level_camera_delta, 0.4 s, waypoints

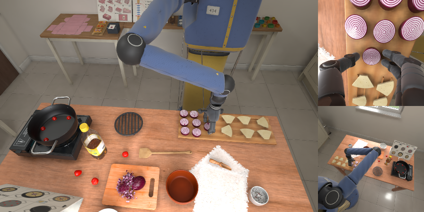R 274 931 617, -1 100 -1, 4 1 100, 62, tips 0 -43 177, 15 41 178, -15 41 178. Base. Camera 970, -2 77 64, 100 3 0

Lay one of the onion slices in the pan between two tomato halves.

R501503500500500500499t500500500i500500500m500500500 B500500500
